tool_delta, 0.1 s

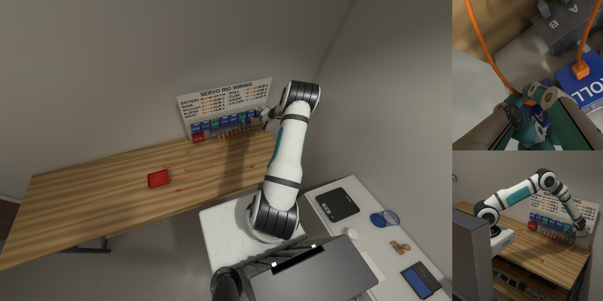R 256 787 831, -22 75 62, -24 -66 71, 38, tips 0 28 100, 7 -6 148, 16 22 108, -15 20 107, -10 -7 148. Camera 950, 0 83 56, 100 0 0

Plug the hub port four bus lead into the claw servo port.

R499498500500500500501t500500500i505497501m500500500r500500500l494497501
